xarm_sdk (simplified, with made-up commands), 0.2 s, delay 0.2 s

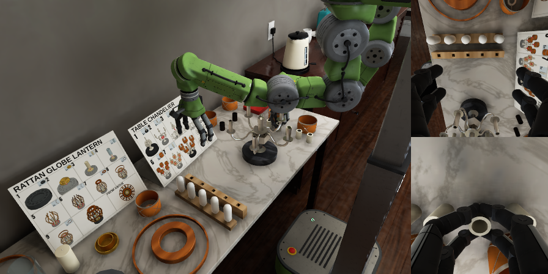R 423 -158 37, 0 0 -100, 100 1 0, 0, tips 19 -4 144, 18 5 145, -18 6 145, -18 -4 146. L 442 449 327, 0 0 -100, 100 -5 0, 100, tips 18 58 147, 18 -58 147, -18 -58 147, -18 58 147. Base. Camera -178 1033 923, 56 -58 -58, -75 -65 -8
right.set_servo_cartesian([423.4, -157.8, 37.1, 179.8, 0.0, 90.8])
right.set_gripper_position(0)
right.move_thumb(19.1, -4.5, 144.5)
right.move_index(18.4, 5.4, 145.4)
right.move_middle(-18.4, 5.9, 144.5)
right.move_ring(-18.4, -3.8, 145.9)
left.set_servo_cartesian([441.7, 449.4, 327.0, 179.7, 0.0, 87.2])
left.set_gripper_position(677)
left.move_thumb(18.1, 58.1, 146.9)
left.move_index(18.4, -58.3, 146.7)
left.move_middle(-18.4, -58.1, 146.8)
left.move_ring(-18.4, 58.2, 146.5)
base.move(0.0, 0.0, 0.0)

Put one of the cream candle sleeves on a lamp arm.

right.set_servo_cartesian([424.4, -157.2, 57.6, 179.8, 0.0, 90.8])
right.set_gripper_position(3)
right.move_thumb(18.1, 2.3, 141.5)
right.move_index(18.4, -8.5, 138.9)
right.move_middle(-18.4, -5.8, 138.6)
right.move_ring(-18.4, 11.9, 138.0)
left.set_servo_cartesian([441.8, 449.4, 326.9, 179.8, 0.1, 87.2])
left.set_gripper_position(678)
left.move_thumb(18.2, 58.3, 146.9)
left.move_index(18.4, -57.8, 146.5)
left.move_middle(-18.4, -57.9, 146.6)
left.move_ring(-18.4, 57.9, 146.4)
